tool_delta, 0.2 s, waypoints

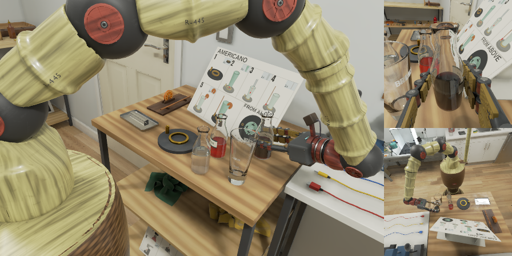R 237 422 684, -55 32 77, 78 -11 61, 53. Base. Camera 535, 3 50 86, 100 -6 0

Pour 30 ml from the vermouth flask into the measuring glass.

R511506422473493464491 B500500500
